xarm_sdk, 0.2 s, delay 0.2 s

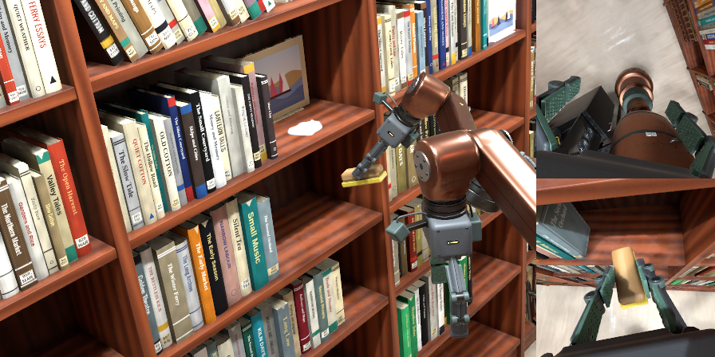R 496 -444 241, 55 -32 -77, -50 -87 0, 40. L 432 237 289, 0 0 -100, 0 -100 0, 138. Camera 629 1240 1027, 6 -90 -42, -99 0 -13
right.set_servo_cartesian([495.7, -443.5, 241.0, 179.6, -39.5, -29.6])
right.set_gripper_position(246)
left.set_servo_cartesian([432.1, 236.9, 288.7, 180.0, 0.1, 0.1])
left.set_gripper_position(850)

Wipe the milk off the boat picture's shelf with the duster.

right.set_servo_cartesian([493.0, -448.0, 359.7, 179.1, -45.0, -40.2])
right.set_gripper_position(193)
left.set_servo_cartesian([432.3, 236.6, 288.7, 179.9, 0.0, 0.1])
